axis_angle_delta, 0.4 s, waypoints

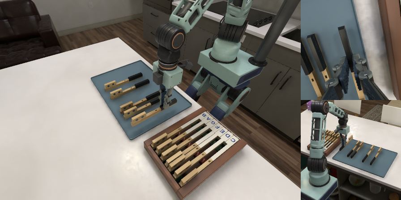R 491 105 83, 0 0 -100, -5 100 0, 10. Base. Camera 770 459 562, -35 -60 -72, -86 51 -1

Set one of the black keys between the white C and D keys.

position: -0.7 7.2 5.0; rotation: -0.62 0.28 0.73 0.1; gripper: 0.0
base: 0.0 0.0 0.0
